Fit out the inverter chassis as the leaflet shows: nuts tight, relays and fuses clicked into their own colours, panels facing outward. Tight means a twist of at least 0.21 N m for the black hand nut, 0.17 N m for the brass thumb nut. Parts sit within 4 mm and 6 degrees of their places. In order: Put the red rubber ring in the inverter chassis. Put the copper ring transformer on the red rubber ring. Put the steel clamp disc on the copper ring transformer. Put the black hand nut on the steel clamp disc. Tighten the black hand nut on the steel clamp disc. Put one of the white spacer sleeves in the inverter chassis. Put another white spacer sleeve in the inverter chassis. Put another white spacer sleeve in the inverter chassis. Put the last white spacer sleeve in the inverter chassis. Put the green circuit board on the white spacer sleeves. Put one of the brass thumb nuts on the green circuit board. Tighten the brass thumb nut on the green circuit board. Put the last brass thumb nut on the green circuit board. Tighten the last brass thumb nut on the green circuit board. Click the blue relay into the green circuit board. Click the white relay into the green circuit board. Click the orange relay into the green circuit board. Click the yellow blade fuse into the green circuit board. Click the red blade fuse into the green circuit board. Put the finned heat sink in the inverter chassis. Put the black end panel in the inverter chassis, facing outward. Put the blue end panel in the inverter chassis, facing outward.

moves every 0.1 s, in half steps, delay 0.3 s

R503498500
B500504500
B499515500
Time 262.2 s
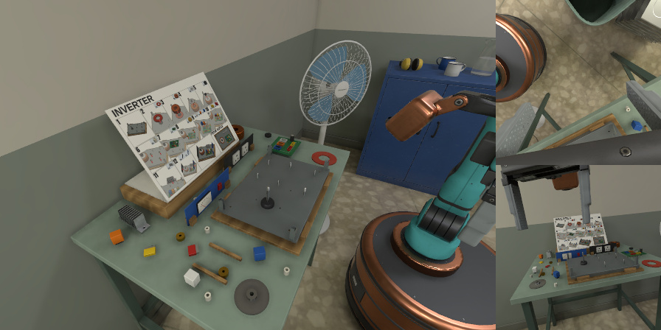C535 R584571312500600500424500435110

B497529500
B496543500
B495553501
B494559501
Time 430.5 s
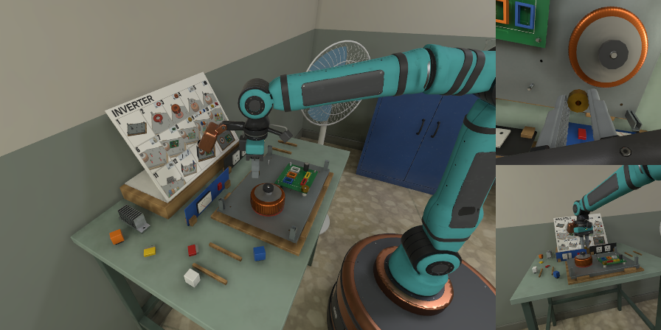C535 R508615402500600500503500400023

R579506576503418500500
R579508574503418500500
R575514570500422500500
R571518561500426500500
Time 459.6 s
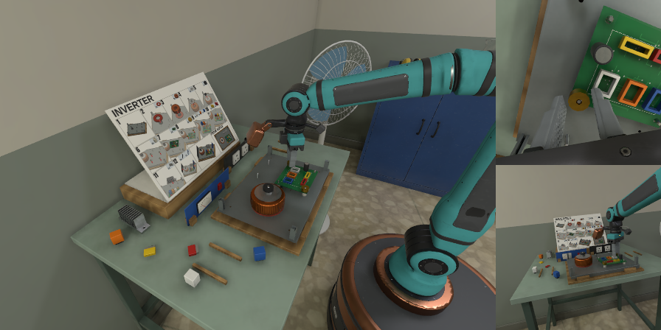C535 R538628431500600500526500403031

R501498498500358500500
R503498500498358499500
R503498500498358499500
R502498501498362499500
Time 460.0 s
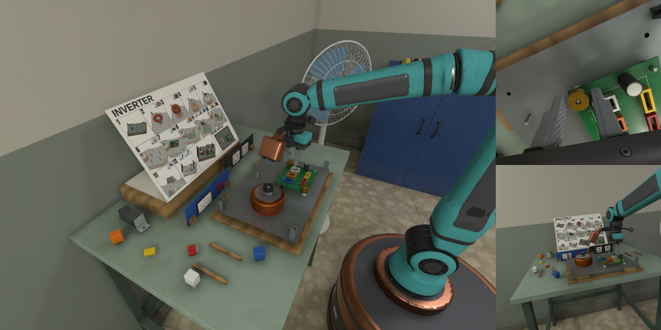C535 R538628431500600501589501453031

R501498498500374500500
R501498498500394500500
R501498498500430500500
R503498500500470500480
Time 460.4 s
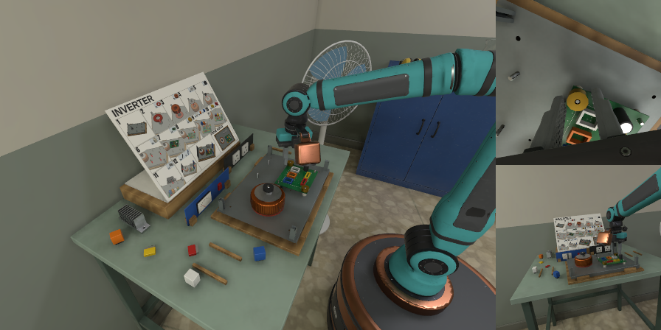C535 R538628431500600500595500531031

R503498500500518500500
R503498500501556498500
R503498500501592498500
R503498500500614500500
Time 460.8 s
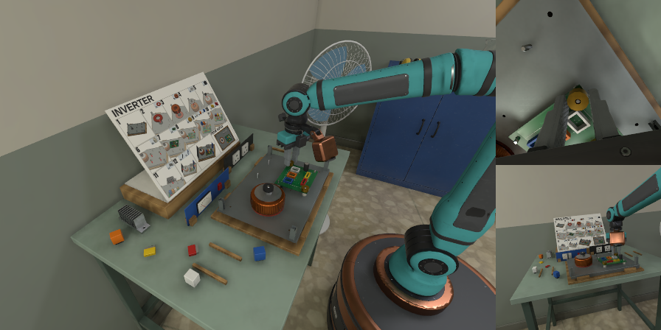C535 R537628431499600500583501555022

R503498500500628500500
R503496500500632500500
R503496500500632500500
R503496500500632500500
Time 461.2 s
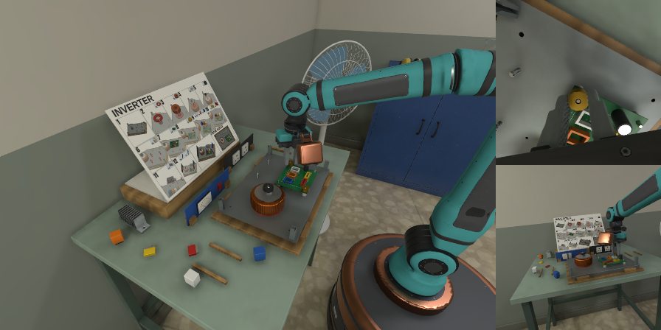C535 R537628431500600500600500500022

R503496500500632500500
R503496500500632500500
R504496501500632500500
R504496501500632500500
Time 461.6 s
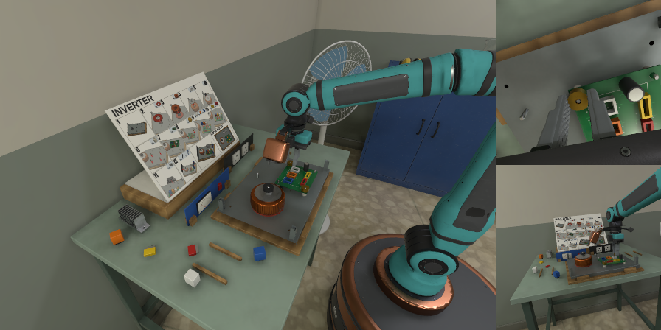C535 R537628431500600500572500430022

R504496501500632500500
R503496500500632500500
R503496500500632500500
R503496500500632500500
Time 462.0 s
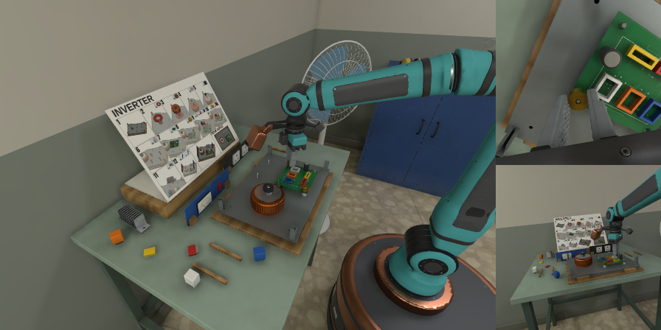C535 R537628431500600500503500400022

R503496500500632500500
R503496500500632500500
R503496500500632500500
R503496500500630500500
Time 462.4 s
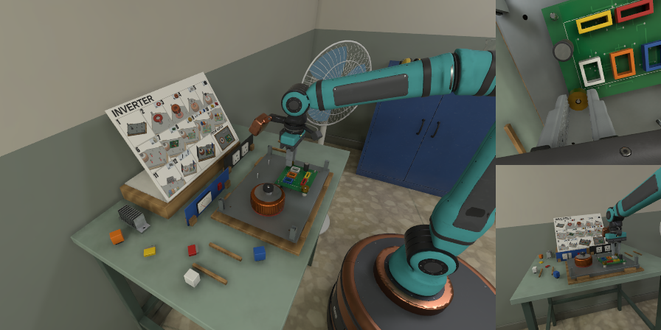C535 R537628431500600500433500426022

R503496500500618500500
R503496500500604500500
R503496500500592500500
R503496500500584500500
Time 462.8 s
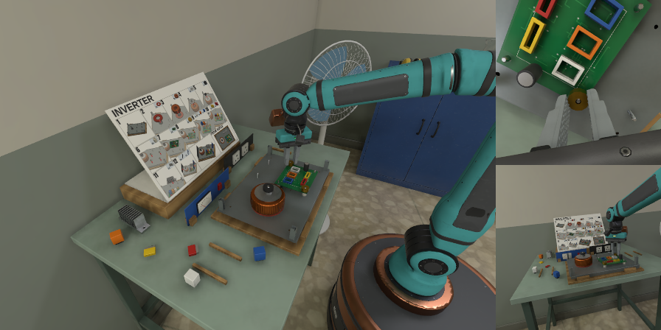C535 R537628431500600500400500492022

R503496500500578500500
R503496500500572500500
R503496500500564500500
R503496500500558500500
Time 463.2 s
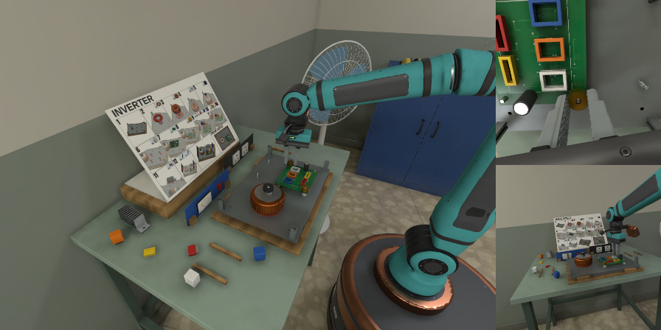C535 R537628431500600500409500542022

R503496500500552500500
R503496500500550500500
R503496500500544500500
R503496500500538500500
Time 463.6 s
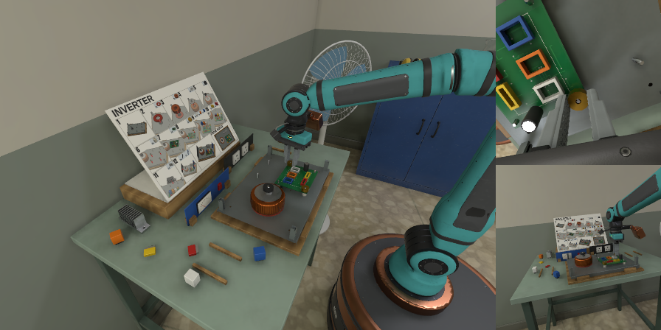C535 R537628431500600500430500571022

R503496500500526500500
hold
hold
hold
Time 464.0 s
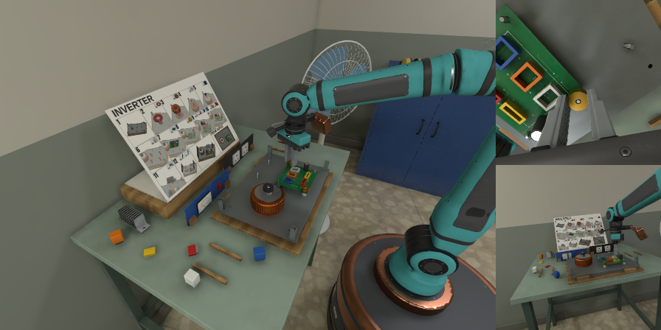C535 R537628431500600500448500585022

hold
R503496500500512500500
R503496500500522500500
R503496500500532500500
R503496500500534500500
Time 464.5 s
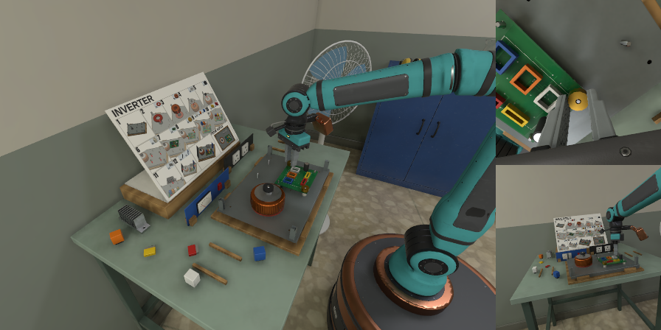C535 R537628431500600500451500587022

R503496500500536500500
R503496500500536500500
R503496500500536500500
R503496500500536500500
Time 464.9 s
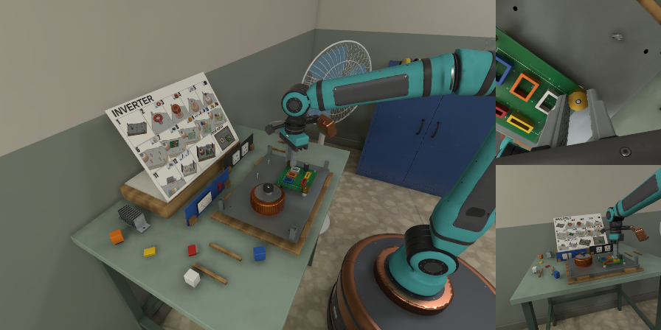C535 R537628431500600500468500595022

R503496500500536500500
R503496500500536500500
R503496500500536500500
R503496500500536500500
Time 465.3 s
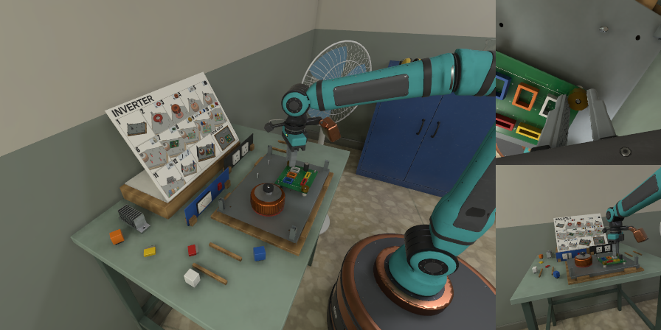C535 R537628431500600500488500599022

R503496500500530500500
R503496500500522500500
R503496500500516500500
R503498500500498500500
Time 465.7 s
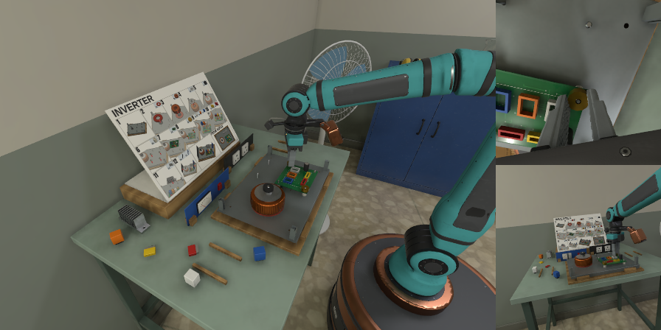C535 R537628431500600500508500600022

hold
hold
hold
hold
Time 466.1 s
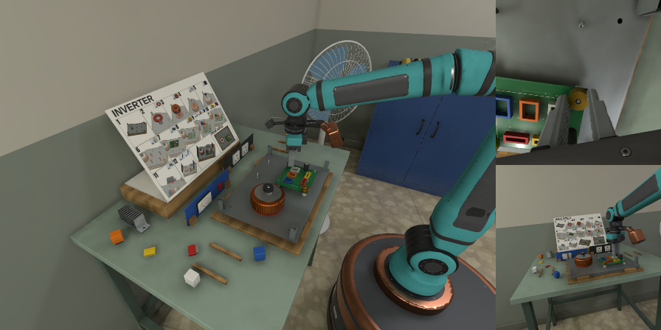C535 R537628431500600500511500599022

R503498500500498500514
R503498500500498500509
hold
hold
hold
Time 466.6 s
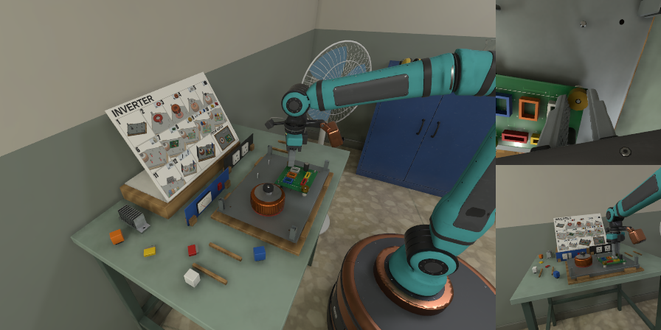C535 R538628431500600500510500599036

R500496500
R500496500500496500500
R500496500500472500500
R503498500500444500500
R503498500500412500500
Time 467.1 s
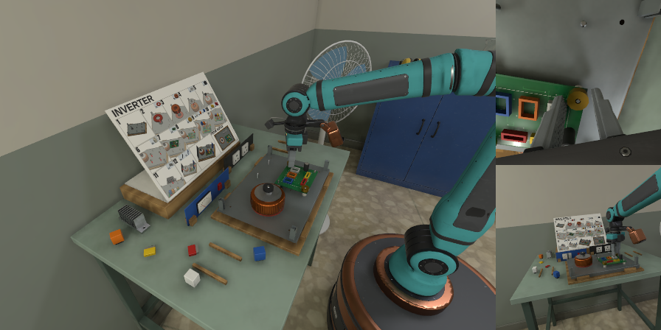C535 R537628431500600500509500600031

R503498500500390500500
R501498498500378500500
R501498498500374500500
R501498498502372501500
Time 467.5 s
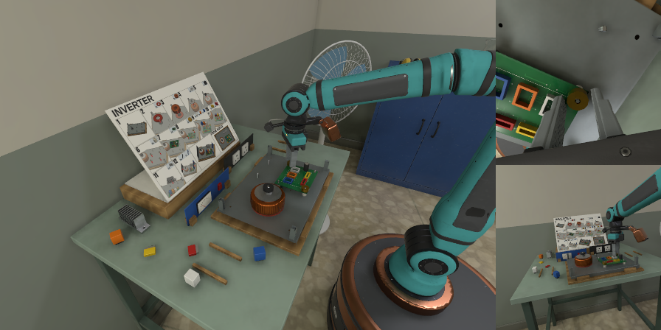C535 R537628431500600500467500595031

R503496500500372503500
R503496500500372503500
R503496500500374500500
R501498498500374500500
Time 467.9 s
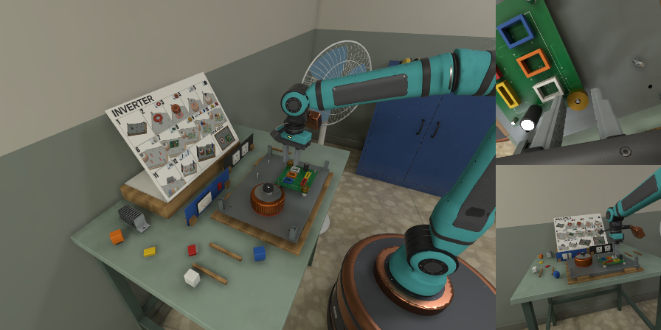C535 R537628431500600500412500548031

R501498498500378500500
R503498500500404500500
R503498500500434503500
R503498500500460503500
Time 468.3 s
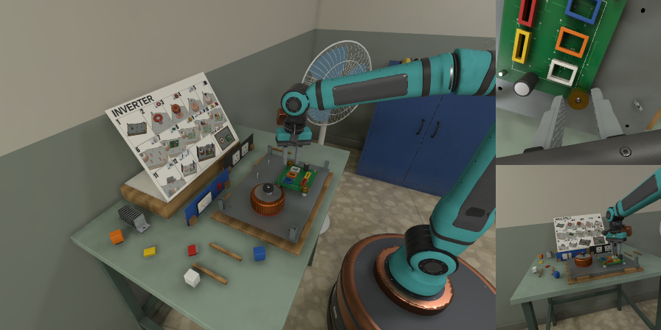C535 R537628431501600500403500477031

R503498500499470502500
R503498500500506500500
hold
hold
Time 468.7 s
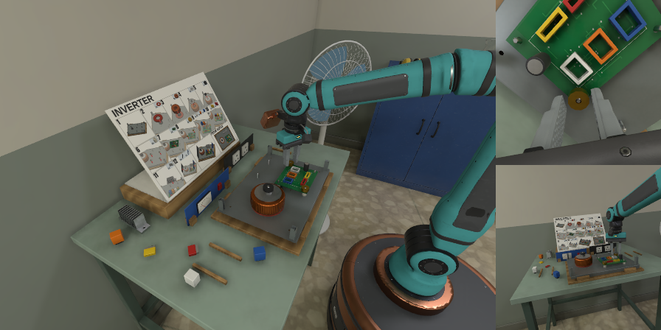C535 R537628431500600500415500447031

hold
hold
hold
hold
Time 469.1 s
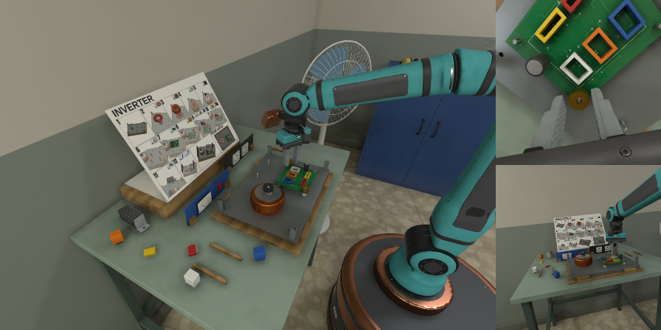C535 R538628431500600500412500452031

R501496498
R501496498500498500500
R501498498500490500500
R501498498500480500500
R500498500502474501500
R500498500502472501500
R503498500500480500500
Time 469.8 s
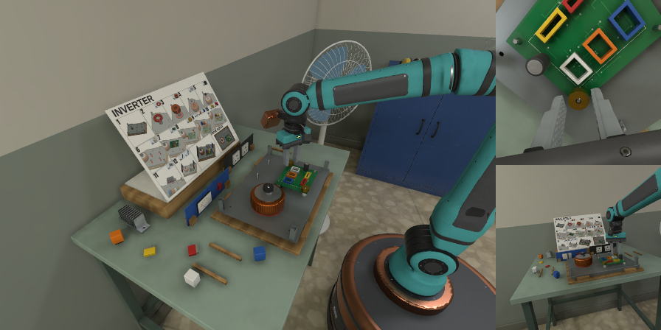C535 R537628431500600500414500448031

hold
hold
hold
hold
